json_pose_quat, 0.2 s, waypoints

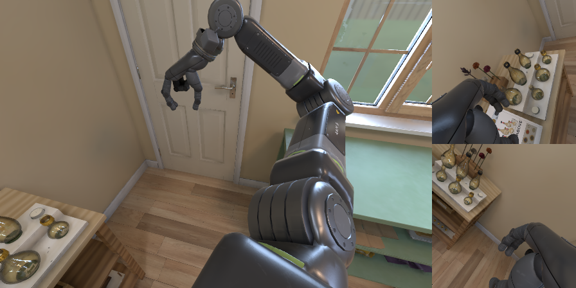R 345 -396 1266, 0 0 -100, 90 43 0, 43, tips 15 18 124, 24 76 126, 7 76 125, -10 40 66, -21 39 60. L 422 343 1247, 0 0 -100, -90 43 0, 44, tips 15 -17 124, 24 -77 125, 6 -76 125, -10 -40 66, -21 -39 59. Base. Head -57 40. Camera 35 -71 1492, 42 -65 -64, -84 -54 0
{"right": {"position": [0.345, -0.396, 1.266], "rotation": [0.001, 0.534, 0.846, 0.001], "gripper": 0.043, "thumb": [0.015, 0.018, 0.124], "index": [0.024, 0.076, 0.126], "middle": [0.007, 0.076, 0.125], "ring": [-0.010, 0.040, 0.066], "little": [-0.021, 0.039, 0.060]}, "left": {"position": [0.422, 0.343, 1.247], "rotation": [0.003, 0.533, -0.846, 0.000], "gripper": 0.044, "thumb": [0.015, -0.017, 0.124], "index": [0.024, -0.077, 0.125], "middle": [0.006, -0.076, 0.125], "ring": [-0.010, -0.040, 0.066], "little": [-0.021, -0.039, 0.059]}, "base": [0.000, 0.000, 0.000], "head": [-1.000, 0.690]}

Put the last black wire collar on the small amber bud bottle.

{"right": {"rotation": [0.000, 0.534, 0.846, 0.000], "thumb": [0.015, 0.018, 0.125], "index": [0.024, 0.075, 0.126], "ring": [-0.010, 0.041, 0.066], "little": [-0.021, 0.039, 0.059]}, "left": {"rotation": [0.002, 0.533, -0.846, 0.000], "ring": [-0.010, -0.040, 0.065]}, "base": [0.004, 0.054, -0.100]}
